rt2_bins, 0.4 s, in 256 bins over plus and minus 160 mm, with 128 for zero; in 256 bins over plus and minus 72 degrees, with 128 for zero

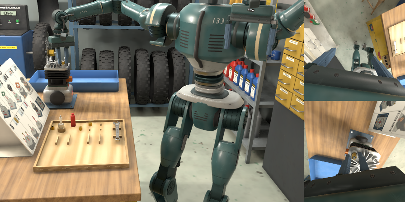R 191 -671 228, 0 0 -100, 91 -42 0, 24. L 345 233 440, 0 0 -100, 0 -100 0, 110. Base. Camera 1278 451 617, -81 -46 -36, -51 86 3

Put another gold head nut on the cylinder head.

0 138 135 156 128 128 145 199 128 128 128 128 128 128 0 128 128 128
